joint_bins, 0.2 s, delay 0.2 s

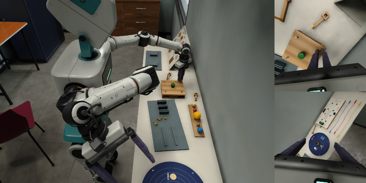R joints 109 -14 60 133 87 111 -51, 312 -464 403, 55 -15 -82, -78 -42 -45, 128. L joints 80 42 -95 45 -87 77 136, 582 443 72, 0 0 -100, 73 69 0, 15. Torso joints 397. Base. Camera 351 -745 986, -6 74 -67, 100 8 -1

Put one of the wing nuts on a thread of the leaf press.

128 128 128 128 128 128 128 255 128 128 128 127 128 128 128 0 128 128 128 128
